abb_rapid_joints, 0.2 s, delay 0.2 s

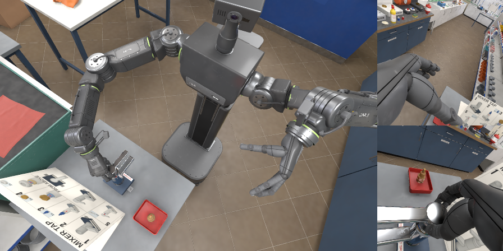R joints 71 41 -79 74 104 -56 -27, 585 -145 192, -18 12 -98, 58 81 -1, 36, tips 13 15 104, 21 63 105, 5 64 105, -8 36 47, -18 35 42. L joints 7 115 34 119 103 -62 116, 449 256 628, 50 -68 -54, -71 -68 21, 81, tips 13 10 103, 18 -89 104, 3 -89 105, -11 -90 102, -24 -88 86. Torso joints 812. Base. Camera 654 175 1049, -45 -18 -88, -55 83 11
T_ROB_R: MoveAbsJ [71.4,40.5,-79.3,74.5,104.1,-55.6,-26.8], vmax, fine, tool0;
T_ROB_R: g_MoveTo 36.3;
T_ROB_R: Set_thumb [13.3,14.7,104.4];
T_ROB_R: Set_index [20.7,63.5,105.4];
T_ROB_R: Set_middle [5.4,63.5,104.8];
T_ROB_R: Set_ring [-8.0,35.6,47.3];
T_ROB_R: Set_little [-18.3,35.0,42.4];
T_ROB_L: MoveAbsJ [7.4,114.6,34.5,119.2,102.7,-62.3,115.6], vmax, fine, tool0;
T_ROB_L: g_MoveTo 80.6;
T_ROB_L: Set_thumb [12.6,10.3,103.3];
T_ROB_L: Set_index [17.8,-89.0,104.3];
T_ROB_L: Set_middle [3.3,-89.5,105.3];
T_ROB_L: Set_ring [-10.6,-90.1,102.1];
T_ROB_L: Set_little [-23.6,-87.9,85.7];
Set_torso [812.4];
Set_base [0.0,0.0,0.0];

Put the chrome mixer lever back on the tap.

T_ROB_R: MoveAbsJ [70.6,40.1,-79.2,73.7,104.0,-55.2,-27.6], vmax, fine, tool0;
T_ROB_R: g_MoveTo 21.7;
T_ROB_R: Set_thumb [16.5,44.8,95.3];
T_ROB_R: Set_index [18.1,48.1,101.1];
T_ROB_R: Set_middle [5.1,49.0,100.1];
T_ROB_R: Set_ring [-8.2,34.8,48.1];
T_ROB_R: Set_little [-18.0,35.0,42.3];
Set_base [-0.1,0.1,0.0];
